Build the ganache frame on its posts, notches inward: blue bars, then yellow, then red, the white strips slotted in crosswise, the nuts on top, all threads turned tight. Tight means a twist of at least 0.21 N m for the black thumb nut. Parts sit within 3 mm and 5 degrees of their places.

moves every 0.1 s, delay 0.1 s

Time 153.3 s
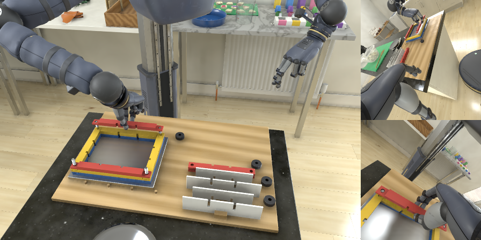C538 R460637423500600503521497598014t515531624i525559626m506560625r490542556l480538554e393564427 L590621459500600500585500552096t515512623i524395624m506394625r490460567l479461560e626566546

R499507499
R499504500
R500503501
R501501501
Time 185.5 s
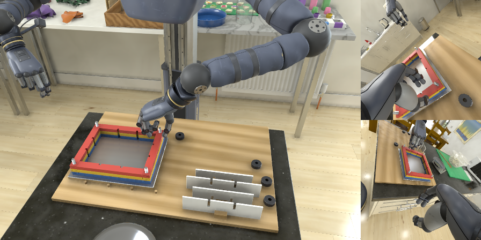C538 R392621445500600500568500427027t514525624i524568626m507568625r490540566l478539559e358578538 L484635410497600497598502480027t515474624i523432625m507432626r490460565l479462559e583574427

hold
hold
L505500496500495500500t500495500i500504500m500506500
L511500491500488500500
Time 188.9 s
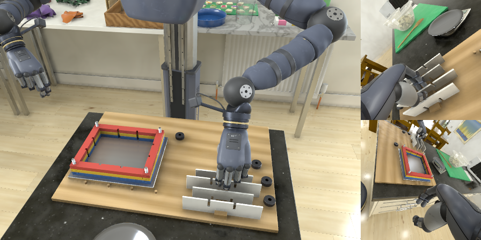C538 R392621445500600500568500427027t514525624i524568626m507568625r490540566l478539559e358578538 L528642372500600500517500599003t515462625i524444626m506444625r490460566l479461560e597571439

Lt500495500i500506500m500505500
L500496501t500498499i499502499m500501500
L500490501t501490496i498505497m500503498r500500499l500500499
L500478500t502482493i497508496m499506496r500500497l501500497
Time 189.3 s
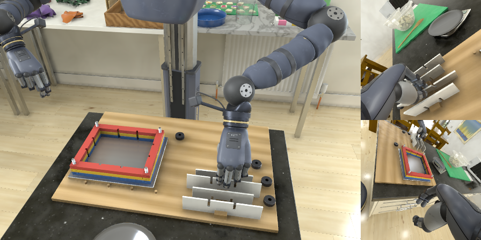C538 R392621445500600500568500427027t514525624i524568626m507568625r490540566l478539559e358578538 L528640372500600500517500599001t515462625i524447627m506446626r490460566l478461560e597570439

L500468500t503476490i498510495m499509495
L500469500t503478491r500500497
L500477500i497511495m499510495r500500497l501500497
L500488500
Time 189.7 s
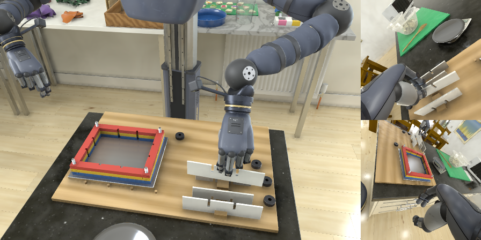C538 R392621445500600500568500427027t514525624i524568626m507568625r490540566l478539559e358578538 L528629372500600500517500599000t515460624i524447626m506446625r490460562l479461556e599565439

Lr500500497
L500500500r500500497l500500498
hold
Li498512495r499499498l501501500
hold
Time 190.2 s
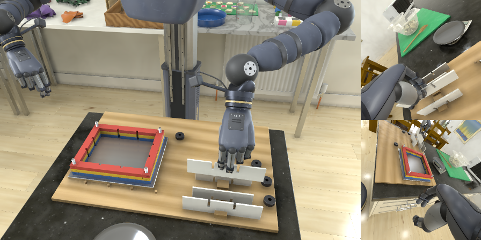C538 R392621445500600500568500427027t514525624i524568626m507568625r490540566l478539559e358578538 L528628372500600500517500599000t514460624i523446626m505446625r490460559l479461553e599565439

hold
Lr500500499
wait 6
L493499503
L483499506500499500500
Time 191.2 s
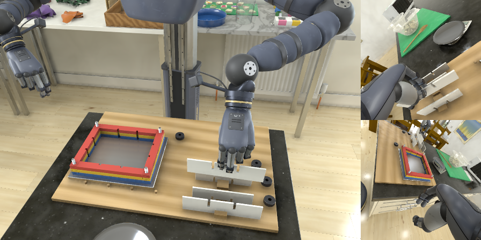C538 R392621445500600500568500427027t514525624i524568626m507568625r490540566l478539559e358578538 L528628372500600500517500599000t514460624i523447626m505446625r490459558l480462554e599565439

L468499510e485514488
L455499514499499500500e477521484
L443499519e466528480
L436499522499500500500e456532478
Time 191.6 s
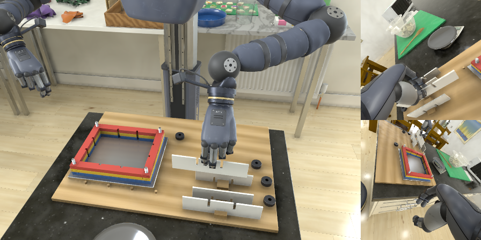C538 R392621445500600500568500427027t514525624i524568626m507568625r490540566l478539559e358578538 L512627377500600499516501599000t514460624i523447626m505446625r490459558l480462554e589574432

L433498523499500500500e449532478
L433498523499499500500e443530480
L433498523499499500500e438527483
L434499523499499500500e437522487
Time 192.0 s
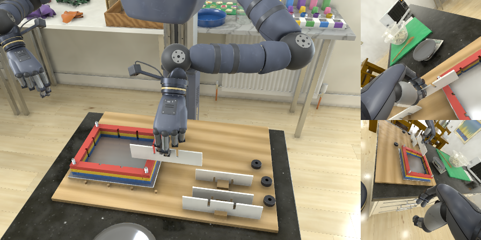C538 R392621445500600500568500427027t514525624i524568626m507568625r490540566l478539559e358578538 L484627387500600498515502599000t514460624i523447626m505446625r490459558l480462554e565587424

L440500521e441516492
L449502518499500500500e449512496
L464503513e464508499
L478505508
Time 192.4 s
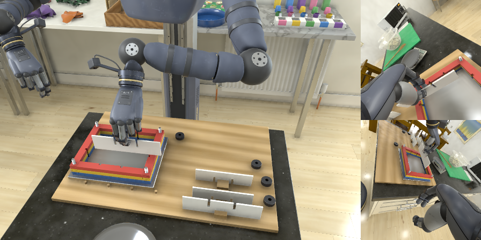C538 R391622445500600500568500427027t514525624i524568626m507568625r490540566l478539559e358578538 L460627395500600496515504599000t514460624i523447626m505446625r490459558l480462554e543592422

L490505503
L497505501500500501500
hold
hold
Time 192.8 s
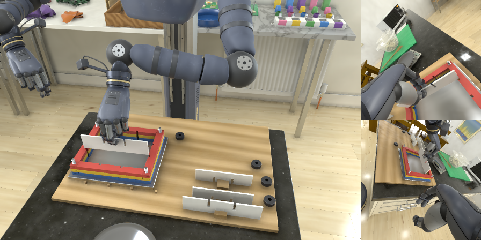C538 R392621445500600500568500427027t514525624i524568626m507568625r490540566l478539559e358578538 L456629397499600496514504599000t514460624i523447626m505446625r490459558l480462554e540593423

hold
L502501500
L503502500499499500500
L502504500
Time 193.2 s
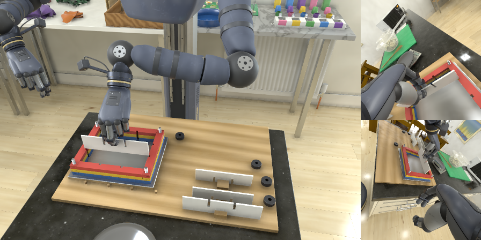C538 R392621445500600500568500427027t514525624i524568626m507568625r490540566l478539559e358578538 L456630397499600496514504599000t514460624i523447626m505446625r490459558l480462554e541594423

L500506501500500500500
L500507500
L500508500
L500508500
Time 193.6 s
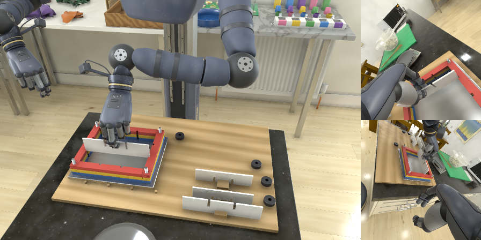C538 R392621445500600500568500427027t514525624i524568626m507568625r490540566l478539559e358578538 L456633397499600496514504599000t514460624i523447626m505446625r490459558l480462554e541595424

L500507500
hold
hold
hold
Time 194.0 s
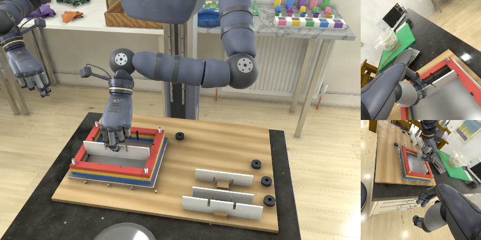C538 R392621445500600500568500427027t514525624i524568626m507568625r490540566l478539559e358578538 L456635397499600496514504599000t514460624i523447626m505446625r490459558l480462554e541595424

L500501501
L500502501
L500504500
L500505500
L500507500
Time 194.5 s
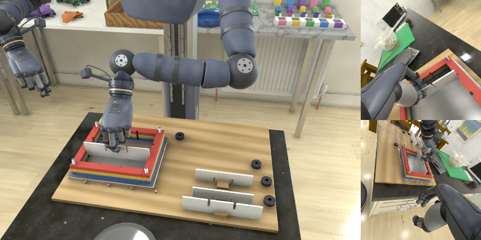C538 R392621445500600500568500427027t514525624i524568626m507568625r490540566l478539559e358578538 L456636397499600496514504599000t514460624i523447626m505446625r490459558l480462554e541596425

L500508500
L500507500
L500505500
L500503500
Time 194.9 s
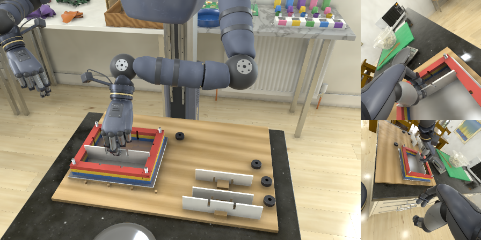C538 R392621445500600500568500427027t514525624i524568626m507568625r490540566l478539559e358578538 L456639397499600496514505599000t514460624i523447626m505446625r490459558l480462554e541597426

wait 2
Lt502484494i498509496m500507496l500500501
Lt501495498i499503499m500503499l500500501
Lt500501500i500499500m500499500l501500500
Lt500502500i500498500m500498500l501500500
Lt500503500i500497500m500496500
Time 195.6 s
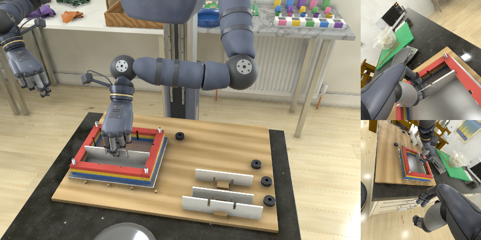C538 R392621445500600500568500427027t514525624i524568626m507568625r490540566l478539559e358578538 L456639397499600496514504599002t514462624i523445626m505444625r490459558l479462554e541597426

Lt500504500i500496500m500496500
Lt501505500i500495500m500496500r500500502l500500502
Lt501503500m501497500r500500506
Lt501502500i501498500l500499504
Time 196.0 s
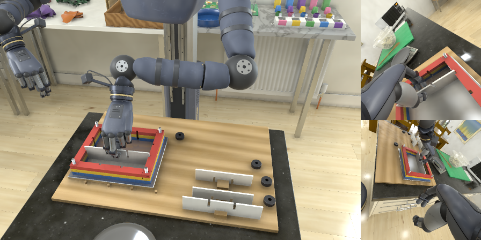C538 R392621445500600500568500427027t514525624i524568626m507568625r490540566l478539559e358578538 L456640397499600496514504599011t515467624i523440626m505440625r490460560l479462555e541597426

Lr500501503l500500503
Lr500500502l500499503
L500497500r500500502
L501494500
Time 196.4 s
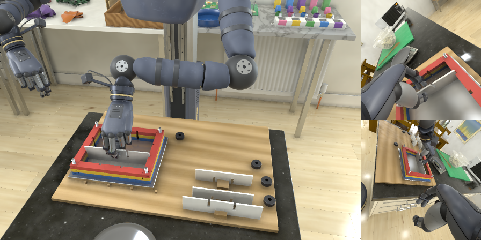C538 R392621445500600500568500427027t514525624i524568626m507568625r490540566l478539559e358578538 L456639397499600496514504599013t515467624i524440626m506439625r490460564l479461559e541597426

L505489497r500500502
L512487493e512491494
L524487486e524487493
L535489479501501500500
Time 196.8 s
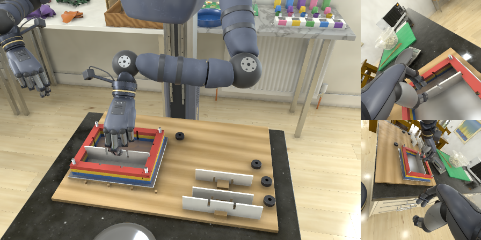C538 R391621445500600500568500427027t514525624i524568626m507568625r490540566l478539559e358578538 L461634394499600495514505599013t515467624i524440626m506439625r490460566l479461559e547594424

L547493472
L555497468501501500500
L559499466e551479506
L558499466501501500500e547476507
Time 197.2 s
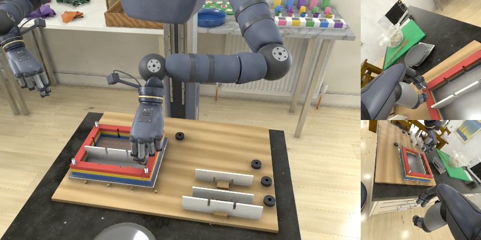C538 R392621445500600500568500427027t514525624i524568626m507568625r490540566l478539559e358578538 L483633380499600497515503599013t515467624i524440626m506439625r490460566l479461559e567586425

L558500465e543475509
L558500465502500500500
L557500466
L554501468501501500500
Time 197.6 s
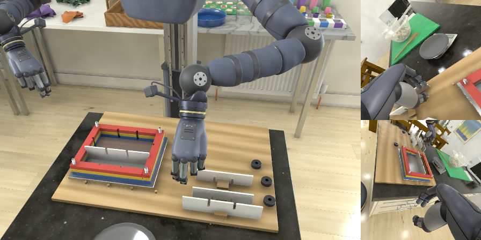C538 R392621445500600500568500427027t514525624i524568626m507568625r490540566l478539559e358578538 L508633365500600499516501599013t515467624i524440626m506439625r490460566l479461559e583576429

L546503473
L536505479
L522505487500500499500
L511504493
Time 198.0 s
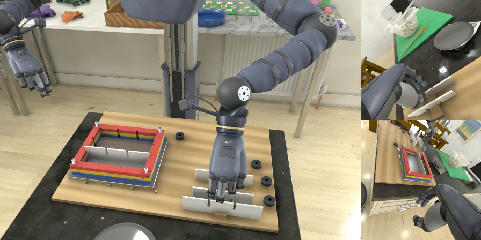C538 R392621445500600500568500427027t514525624i524568626m507568625r490540566l478539559e358578538 L524634356500600500517500599013t515467624i524440626m506439625r490460566l479461559e589572431

L504502498
L501501500
hold
hold
hold
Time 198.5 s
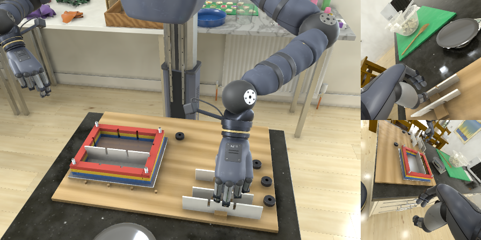C538 R392621445500600500568500427027t514525624i524568626m507568625r490540566l478539559e358578538 L525635355500600500517500599013t515467624i524440626m506439625r490460566l479461559e589572432

hold
L499500500
hold
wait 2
L501504500
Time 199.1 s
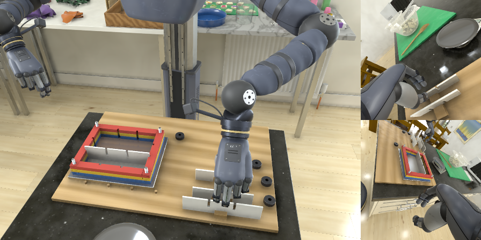C538 R392621445500600500568500427027t514525624i524568626m507568625r490540566l478539559e358578538 L524635355500600500517500599013t515467624i524440626m506439625r490460566l479461559e589572431

L501508500500500501500
L501513501
L501515501
L501513501
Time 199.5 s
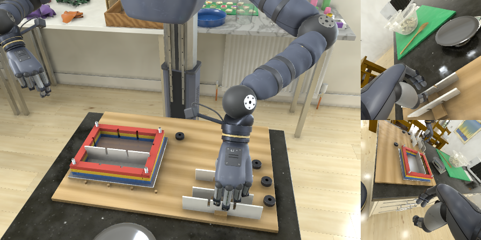C538 R392621445500600500568500427027t514525624i524568626m507568625r490540566l478539559e358578538 L525640355499600500517500599013t515467624i524440626m506439625r490460566l479461559e589574432

L500508500
L499504500
hold
hold
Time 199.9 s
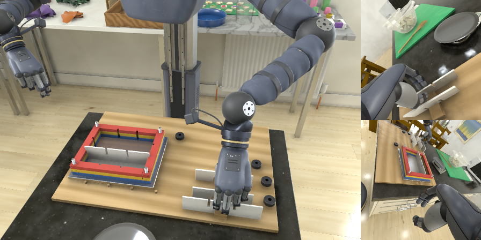C538 R392621445500600500568500427027t514525624i524568626m507568625r490540566l478539559e358578538 L525642355499600500517500599013t515467624i524440626m506439625r490460566l479461559e588575432

hold
Lt500495500i500506500m500505500
hold
Li500506500m500505500
Lt500496500i500506500m500505500
Lt500496500m500505500
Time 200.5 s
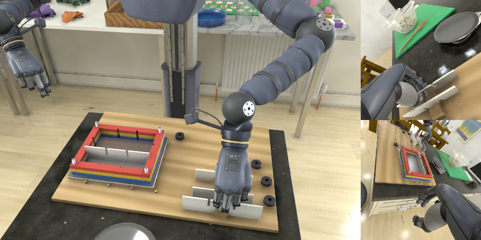C538 R392621445500600500568500427027t514525624i524568626m507568625r490540566l478539559e358578538 L525642355500600500517500599003t515463624i524445626m506444625r490460566l479461559e588575432

Lt500497499i499504498m500501499
Lt501489496i498507497m500504497r500500498l500500498
Lt502481492i497509495m499507495r500500497
L500498500t503479491i497510495m499509495l501500497
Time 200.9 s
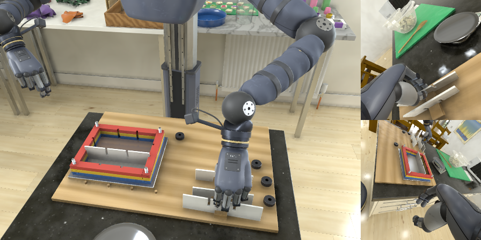C538 R392621445500600500568500427027t514525624i524568626m507568625r490540566l478539559e358578538 L525642355500600500517500599000t515462624i524447626m507446625r490460565l479461558e588575432

L500493500t503479491i497511495m499510495r500500497
L500483500t503480492r500500497l501499498e505490499
L500471500i497512495l500500498e507485498
L501468500r500500497l500500498
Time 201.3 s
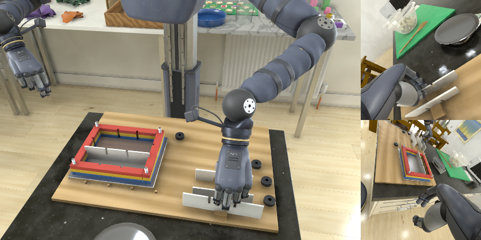C538 R392621445500600500568500427027t514525624i524568626m507568625r490540566l478539559e358578538 L525637355499600500517500599000t515460624i524447625m506446625r491460562l479460556e590572432

L500473501
L500483501i497512496r500500497l500499498
L500492499
hold
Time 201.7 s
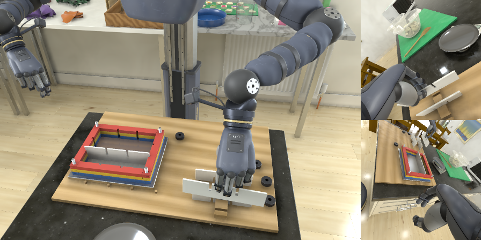C538 R392621445500600500568500427027t514525624i524568626m507568625r490540566l478539559e358578538 L525628356500600500517500599000t515460624i525448626m506446625r491460559l479460553e591569431

Lr499499498l500499498
hold
Ll501502501
Ll501501502
Ll501501502
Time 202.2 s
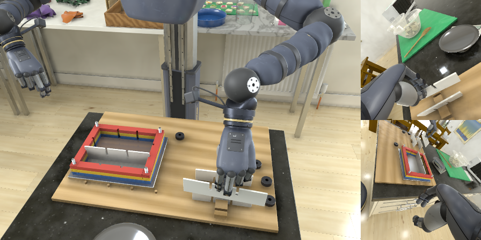C538 R392621445500600500568500427027t514525624i524568626m507568625r490540566l478539559e358578538 L525628355500600500517500599000t515461624i525448626m506446625r490459557l479460553e591569431

Ll501501502
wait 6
L498496503
L493492506
L483490513499499500500
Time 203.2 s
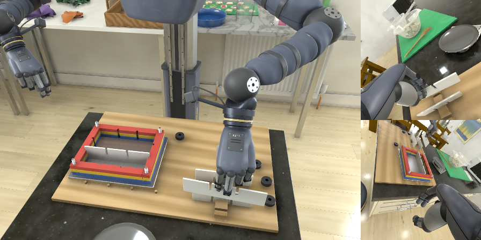C538 R392621445500600500568500427027t514525624i524568626m507568625r490540566l478539559e358578538 L524627356499600500517500599000t515461624i525448626m506446625r490459557l479461554e591569431

L471490522
L458493533499499501500
L448496540499498501500
L443499544499498500500e470521487
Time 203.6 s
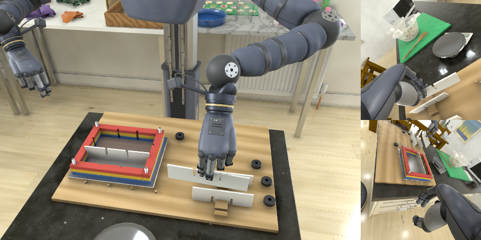C538 R392621445500600500568500427027t514525624i524568626m507568625r490540566l478539559e358578538 L510623367498600498515502599000t515461624i525448626m506446625r490459557l479461554e586574429

L442500544498498500500e463523486
L442500544498498500500e456526486
L442501545499498500500e449528488
L443500544499498500500e444526491
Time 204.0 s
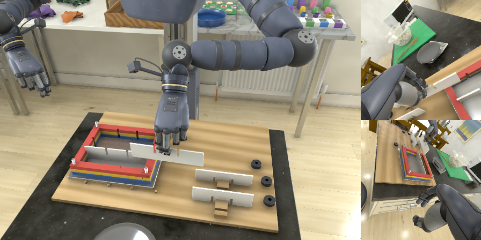C538 R392622445500600500568500427027t514525624i524568626m507568625r490540566l478539559e358578538 L486623386498600496512505599000t515461624i525448626m506446625r490459557l479461554e567584423

L444500543499498500500e441524494
L451503539499499500500e446520499
L460507532499499500500e455516503
L473510521e470511505
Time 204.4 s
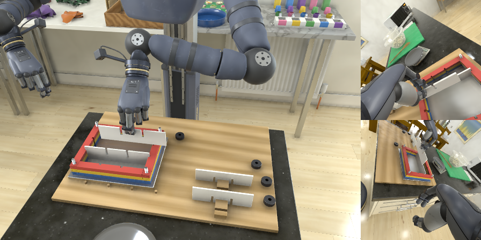C538 R392621445500600500568500427027t514525624i524568626m507568625r490540566l478539559e358578538 L463624404498600494510507599000t515461624i525448626m506446625r490459557l479461554e544593423

L486512511e484508505
L495509504500500501500e495505503
L499506501e499502502
hold
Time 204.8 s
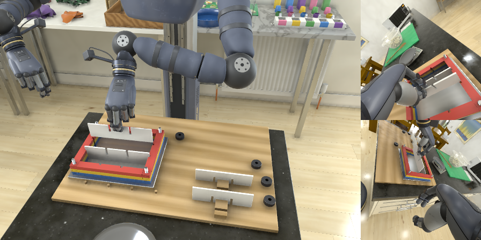C538 R392622445500600500568500427027t514525624i524568626m507568625r490540566l478539559e358578538 L458628408498600493509507599000t515461624i525448626m506446625r490459557l479461554e540595424

L501501500500500500500
L501500501
hold
hold
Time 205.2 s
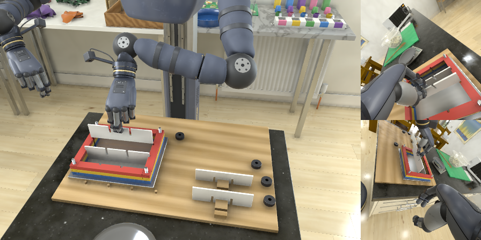C538 R392621445500600500568500427027t514525624i524568626m507568625r490540566l478539559e358578538 L458629408498600493509507599000t515461624i525448626m506446625r490459557l479461554e540595425

L501501500
L502502500
L501504500
L500506500
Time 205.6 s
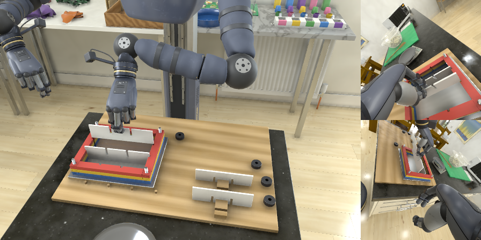C538 R392621445500600500568500427027t514525624i524568626m507568625r490540566l478539559e358578538 L458630408498600493509507599000t515461624i525448626m506446625r490459557l479461554e541596425

L500507500
L501508500
L501508500
L500507500
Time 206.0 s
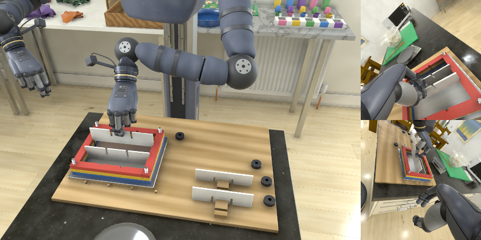C538 R392621445500600500568500427027t514525624i524568626m507568625r490540566l478539559e358578538 L458633408498600493509507599000t515461624i525448626m506446625r490459557l479461554e542597426

L500504501
hold
L500500500
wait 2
L500500500
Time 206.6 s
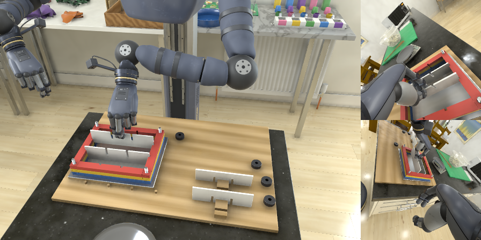C538 R392621445500600500568500427027t514525624i524568626m507568625r490540566l478539559e358578538 L458634408498600493509507599000t515461624i525448626m506446625r490459557l479461554e542597426

L500502500
L500504500
L500505500
L500506500
L500507500
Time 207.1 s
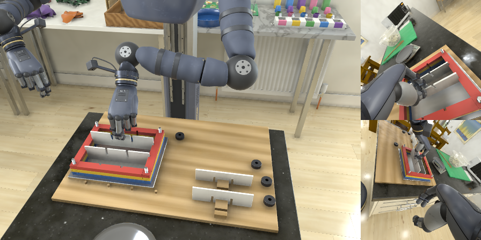C538 R392621445500600500568500427027t514525624i524568626m507568625r490540566l478539559e358578538 L458636408498600493509507599000t515461624i525448626m506446625r490459557l479461554e542598427

L500507500
L500506500
hold
hold
